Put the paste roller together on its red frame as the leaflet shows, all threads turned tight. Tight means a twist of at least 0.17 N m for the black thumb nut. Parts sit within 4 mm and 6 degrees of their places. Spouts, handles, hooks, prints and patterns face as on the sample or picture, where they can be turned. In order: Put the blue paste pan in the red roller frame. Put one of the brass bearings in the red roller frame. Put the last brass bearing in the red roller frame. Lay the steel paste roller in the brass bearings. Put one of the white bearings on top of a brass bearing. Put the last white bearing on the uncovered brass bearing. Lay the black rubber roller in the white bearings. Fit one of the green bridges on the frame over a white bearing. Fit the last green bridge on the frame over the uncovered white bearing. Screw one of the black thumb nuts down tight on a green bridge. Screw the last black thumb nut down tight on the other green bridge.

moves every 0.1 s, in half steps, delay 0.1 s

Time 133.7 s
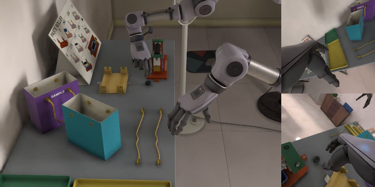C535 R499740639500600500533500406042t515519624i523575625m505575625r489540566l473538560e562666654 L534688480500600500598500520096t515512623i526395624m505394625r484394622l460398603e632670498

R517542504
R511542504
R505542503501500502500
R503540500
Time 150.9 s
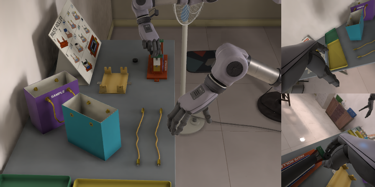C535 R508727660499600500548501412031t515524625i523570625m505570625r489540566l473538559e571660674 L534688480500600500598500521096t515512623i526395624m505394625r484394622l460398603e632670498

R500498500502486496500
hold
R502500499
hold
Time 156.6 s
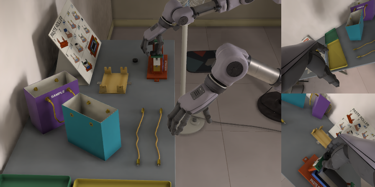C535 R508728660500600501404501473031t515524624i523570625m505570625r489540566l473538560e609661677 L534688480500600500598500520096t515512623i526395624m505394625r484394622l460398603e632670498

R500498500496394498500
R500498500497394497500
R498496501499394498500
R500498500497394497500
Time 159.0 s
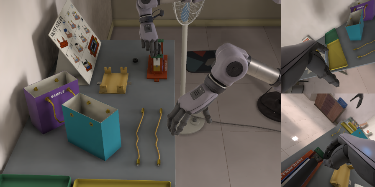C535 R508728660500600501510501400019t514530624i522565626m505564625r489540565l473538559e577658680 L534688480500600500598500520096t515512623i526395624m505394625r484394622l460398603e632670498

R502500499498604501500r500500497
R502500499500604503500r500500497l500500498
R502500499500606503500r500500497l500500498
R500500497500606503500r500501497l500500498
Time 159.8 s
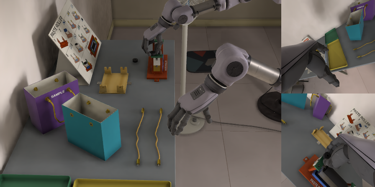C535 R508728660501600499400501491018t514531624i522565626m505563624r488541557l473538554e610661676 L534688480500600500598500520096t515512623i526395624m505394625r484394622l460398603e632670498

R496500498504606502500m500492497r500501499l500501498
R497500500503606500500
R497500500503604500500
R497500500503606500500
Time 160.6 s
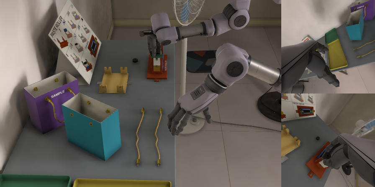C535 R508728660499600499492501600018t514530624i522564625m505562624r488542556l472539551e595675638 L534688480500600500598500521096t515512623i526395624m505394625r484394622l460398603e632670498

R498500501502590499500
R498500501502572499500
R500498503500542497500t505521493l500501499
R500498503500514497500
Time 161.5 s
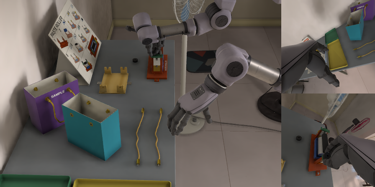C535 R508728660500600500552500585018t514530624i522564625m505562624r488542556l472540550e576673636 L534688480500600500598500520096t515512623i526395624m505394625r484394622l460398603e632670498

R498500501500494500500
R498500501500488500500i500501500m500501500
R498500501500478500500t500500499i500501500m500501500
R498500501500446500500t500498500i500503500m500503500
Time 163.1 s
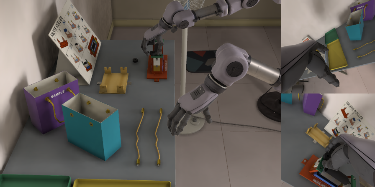C535 R508728660500600501401500489030t515524624i523570626m505569626r489540566l473537559e611663672 L534688480500600500598500520096t515512623i526395624m505394625r484394622l460398603e632670498

R500498500497396500500
R498498501499394498500
R498498501497396497500
R499496498497394497500
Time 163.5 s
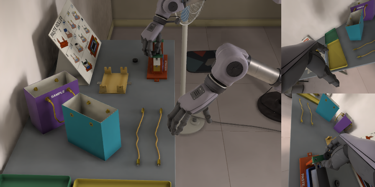C535 R508728660499600502437501422030t515525624i523570626m505569626r489540566l473537559e598654688 L534688481500600500598500520096t515512623i526395624m505394625r484394622l460398603e632670498

R499496498497392497500
R500498500497394497500
R500498500499398496500
R500498500500410497500
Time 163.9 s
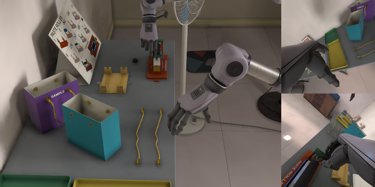C535 R508728660499600501512501401030t515524624i523570626m505569626r489540566l473537559e580657682 L534688480500600500598500521096t515512623i526395624m505394625r484394622l460398603e632670498

R500498497500426497500
R502498499500458497500
R500498497502486496500
hold
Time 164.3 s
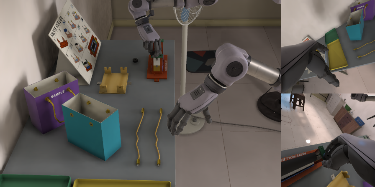C535 R508728660499600500560501420030t515524624i523570626m505569626r489540566l473537559e568661670 L534688480500600500598500521096t515512623i526395624m505394625r484394622l460398603e632670498

hold
Rt500501500i500497500m500498500
R500500503499504498500t500505500i499494500m500494500
R500500500499506498500
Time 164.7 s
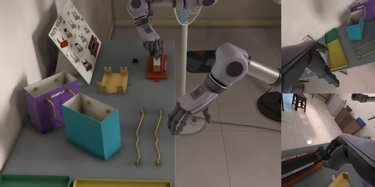C535 R508728660500600501561500421029t515525624i522569626m505569626r489540566l473537559e567662669 L534688480500600500598500520096t515512623i526395624m505394625r484394622l460398603e632670498

R500498500500506500500t500504500i499494500m500494500
R500498500500512500500t500500499i500498499m500498499
R498500501500522500500t501508498i500495499m500496498r500500499l500500499
R498500501501554502500t502517495i499492497m500493496r500500497l500500497
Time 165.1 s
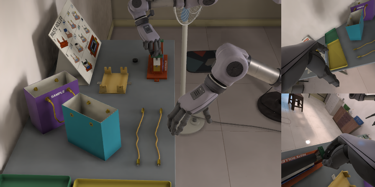C535 R508728660501600500556500417022t515527624i522564626m505564626r489540566l473537559e568661671 L534688480500600500598500520096t515512623i526395624m505394625r484394622l460398603e632670498

R500500500501588502500t502521493i499489496m500490495
R500500500498602501500t501520494i499488496m500491496r500500497l500500497
R500498500498606501500m500490497r500500497l500500498
R500498500498606501500m500491497l500500498
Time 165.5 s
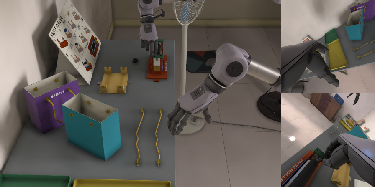C535 R508728660501600501502501400018t515530624i522564625m505563625r489540563l473537556e581657683 L534688480500600500598500520096t515512623i526395624m505394625r484394622l460398603e632670498

R500500500500606503500r500500497l500500498
R500500500500604503500l500501498
R499500498500606503500r500501497l500501498
R499500498501606502500
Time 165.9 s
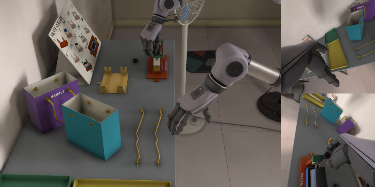C535 R508728660501600500430501428018t515530624i522564625m505563625r489540559l473538554e599654688 L534688480500600500598500520096t515512623i526395624m505394625r484394622l460398603e632670498

R499500498501606502500
R497500500501604502500t503520493r500501499l500501499
R497500500503608500500
R498500501503608500500
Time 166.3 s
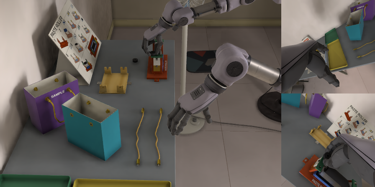C535 R508728660501600499400501499018t514530624i522564625m505563625r488541557l473538552e611664671 L534688480500600500598500521096t515512623i526395624m505394625r484394622l460398603e632670498

R498500501503606500500
R498500501503606500500r500501499l500501499
R498500501504606499500
R498500501503608497500
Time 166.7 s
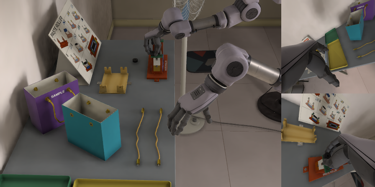C535 R508728660500600498429501571018t515530624i522564625m505562625r488542556l472539551e607672649 L534688480500600500598500521096t515512623i526395624m505394625r484394622l460398603e632670498

R498500501502606499500
R498500501502606499500
R498498501502604496500
R498498501502590496500
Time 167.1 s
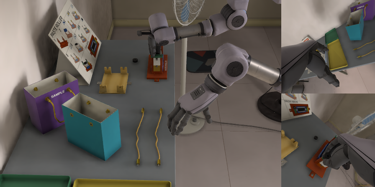C535 R508728660499600499502501600018t515530624i522563625m505562625r488543556l472540551e590675637 L534688480500600500598500521096t515512623i526395624m505394625r484394622l460398603e632670498

R498498501500572497500
R500498500500542497500
hold
hold
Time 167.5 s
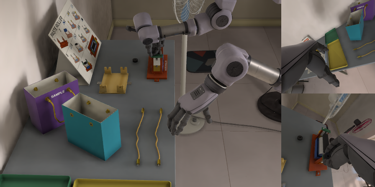C535 R508728660500600500552500585018t514530624i522563625m505563625r488543556l472540551e576673636 L534688480500600500598500520096t515512623i526395624m505394625r484394622l460398603e632670498

hold
R498498501500498500500t502510497i500494498m500496498
R498498501500496500500t499500500i500499500m500499500
R500498500500494500500t500499500i500501500m500501500
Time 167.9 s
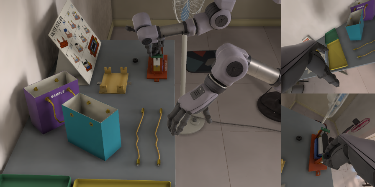C535 R508728660500600500552500585019t514529624i522564625m505563625r488543556l472540551e576673636 L534688480500600500598500520096t515512623i526395624m505394625r484394622l460398603e632670498

R500500500500494500500
R500500500500488500500t501500500i500501500m500501500
R500500500500478500500i500501500m500501500
R500500500500446500500t500496500i500505500m500505500
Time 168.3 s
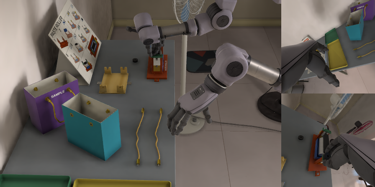C535 R508728660500600500545500589023t514527624i522565625m505564626r488543556l472540551e577673636 L534688480500600500598500520096t515512623i526395624m505394625r484394622l460398603e632670498

R500500500500414500500i500504500
R503500500500398500500t500497500m500504500
R502500499500394500500r500498504l500499503
R500500500498392501500t501500500r500497506l500499504
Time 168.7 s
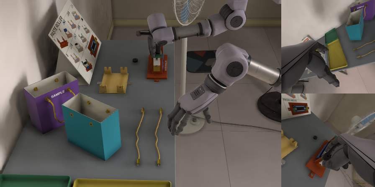C535 R508728660501600500484500599031t514524624i522570626m505569626r488543556l472540551e591675637 L534688480500600500598500520096t515512623i526395624m505394625r484394622l460398603e632670498

R500500500498392501500r500497507l500499505
R501500502500394503500r500499506l500499505
R502500499498396501500l500499504
R502500499498394501500r500501502l500499503
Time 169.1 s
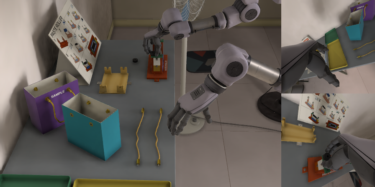C535 R508728660501600501418500557031t515524624i522570626m505570626r489540564l473538557e608672650 L534688480500600500598500520096t515512623i526395624m505394625r484394622l460398603e632670498

R500500500498392501500r500500501
R501500502497396500500r500500501
R501498502497396500500
R501498502497396500500
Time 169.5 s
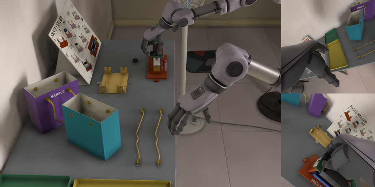C535 R508728660501600501402501480031t515524624i522570626m505570626r489540566l473538559e611663672 L534688480500600500598500520096t515512623i526395624m505394625r484394622l460398603e632670498

R501498502496394498500
R498498501496392498500
R498498501497396500500
R499498498499396498500
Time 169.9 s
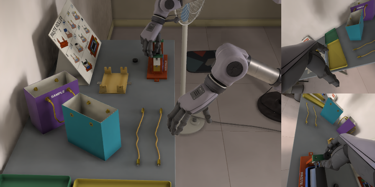C535 R508728660500600501446501416031t515524624i522570626m505570626r489540566l473538559e598654689 L534688481500600500598500520096t515512623i526395624m505394625r484394622l460398603e632670498

R500498500497394497500
R499496498497396497500
R500498500497396497500
R500498500500408497500
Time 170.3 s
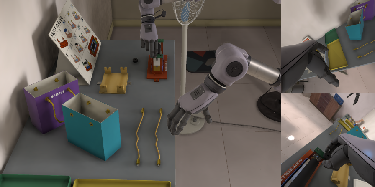C535 R508728660499600500521501402031t515524624i522570626m505570626r489540566l473538559e580657682 L534688480500600500598500521096t515512623i526395624m505394625r484394622l460398603e632670498

R499498498500428497500
R502498499500458497500
hold
hold
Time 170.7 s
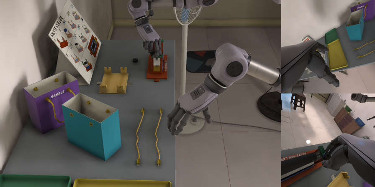C535 R508728660499600499561500421031t515524624i522570626m505570626r489540566l473538559e568661670 L534688480500600500598500520096t515512623i526395624m505394625r484394622l460398603e632670498

hold
R497500500502502499500t500501500i500498500m500498500
R497500500502504499500t500505500i499494500m500494500
R500500500502506499500
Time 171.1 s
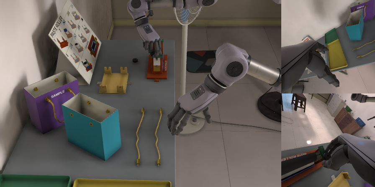C535 R508728660500600500560500420029t515524624i522568626m505569626r489540566l473538559e567662669 L534688480500600500598500520096t515512623i526395624m505394625r484394622l460398603e632670498

R501500502500508500500t500504500i499494500m500494500
R500498500500512500500t500504500i500500499m500499499
R500498500500520500500t501507498i500495498m500496498
R500500500500552500500t502522493i499487496m500489495r500500498l500500498
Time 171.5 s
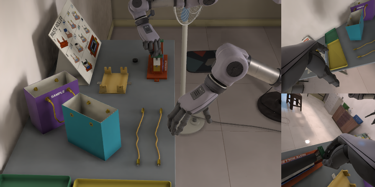C535 R508728660501600500554500416022t515528624i522565626m505564626r489540566l473538559e568661671 L534688480500600500598500520096t515512623i526395624m505394625r484394622l460398603e632670498

R500500500500586500500t504535485i498479493m500482492r500500497
R500500500500602500500t505538481i498478491m500482491r500500497l500500497
R500500500501600502500t506538481i498477491m500481491r500500497
R500498500500602503500r500500497l500500498
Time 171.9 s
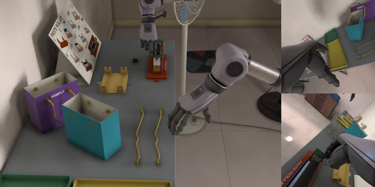C535 R508728660502600501494501400017t514531624i522564625m505562624r489540563l473538557e580657682 L534688480500600500598500520096t515512623i526395624m505394625r484394622l460398603e632670498

R500500500500602503500r500500497l500500498
R499500498500602503500r500500497l500500498
R499500498500602503500
R499500498501600502500m500482491r500501497l500501498
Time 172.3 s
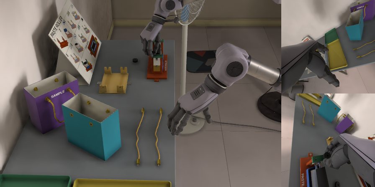C535 R508728660502600500426501432017t514531624i522564625m505561625r489540559l473538554e598654688 L534688480500600500598500520096t515512623i526395624m505394625r484394622l460398603e632670498

R499500498501602502500
R499500498503602503500
R499498498504604502500r500501499l500501498
R497498500503604500500
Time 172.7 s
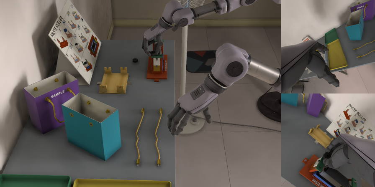C535 R508728660501600499400501502017t514531624i522564625m505561625r488541557l473539552e611663672 L534688480500600500598500521096t515512623i526395624m505394625r484394622l460398603e632670498

R497500500503604500500
R497498500503602500500
R497498500503604500500
R496498501503602500500
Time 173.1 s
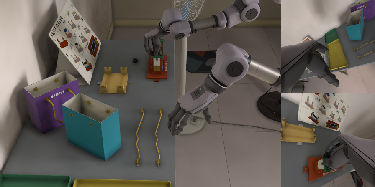C535 R508728660500600499430501571017t514530624i522563625m505561625r488542556l472539551e608672650 L534688480500600500598500521096t515512623i526395624m505394625r484394622l460398603e632670498

R496498501504604499500
R496498501503604497500
R497498500502600499500t508539481m500483492r500501500l500501500
R498498501502588499500
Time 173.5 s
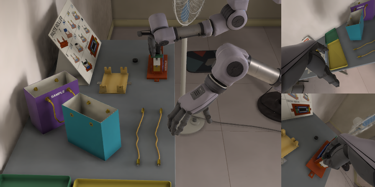C535 R508728660500600500499500600017t513530624i522563625m505561625r488542556l472539551e592675637 L534688480500600500598500521096t515512623i526395624m505394625r484394622l460398603e632670498

R498498501502570499500
R497498500502542499500
hold
hold
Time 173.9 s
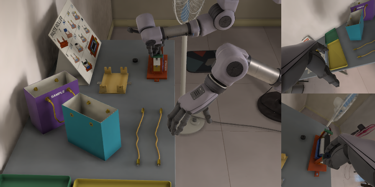C535 R508728660500600501541500591017t514530624i522563625m505561625r488543556l472540551e579674635 L534688480500600500598500520096t515512623i526395624m505394625r484394622l460398603e632670498

hold
R497498503499498498500t504521493i499488496m500491496
R497498503499496498500t500499500i500499500m500499500
R497498500500494500500i500501500m500501500
R497498500500492500500
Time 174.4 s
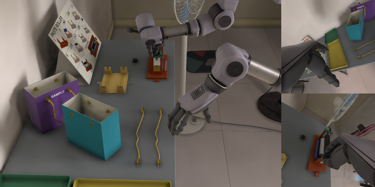C535 R508728660501600500540500592019t514529624i522564625m505562625r488543556l472540551e579674635 L534688480500600500598500520096t515512623i526395624m505394625r484394622l460398603e632670498

R497498500502488499500t501501500i500501500m500501500
R497500500502478499500t501500500i500501500
R497500500500444500500t501496500i500505500m500505500
R500500500498410501500t501495500i501506500m500507500r500498505l500499504
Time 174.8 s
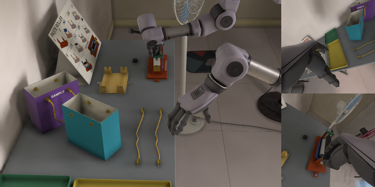C535 R508728660501600501530499595022t514527624i522565626m505564626r488543556l472540551e581674635 L534688480500600500598500520096t515512623i526395624m505394625r484394622l460398603e632670498

R502500499500396500500i500504500m500507500r500499505l501497505
R502500499500394500500t500499500i500501500m500503500r500499505l501498506
R500500500500392500500t500501500i500499500m500499500r500499505l500499504
R503500500498390501500r500499505l500500503
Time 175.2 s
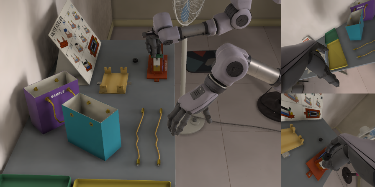C535 R507728660501600501459500591033t515523624i523571626m505571626r488541561l473538556e599675640 L534688480500600500598500520096t515512623i526395624m505394625r484394622l460398603e632670498

R503500500497390500500m500499500l500500502
R503500500497392500500
R501500502497392500500
R501500502497392500500
